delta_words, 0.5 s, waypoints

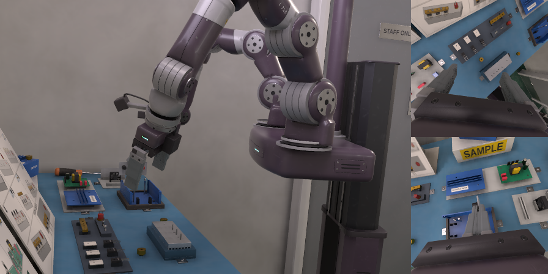R -223 306 1517, -64 73 -24, -35 0 94, 2. L -109 215 955, -23 90 37, 43 -25 87, 94. Base. Camera 431, 1 14 99, 100 -7 0

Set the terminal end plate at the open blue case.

R right 60 down 14 near 105 tipaway 0 close 2 L near 1 tipaway 0 B500500500
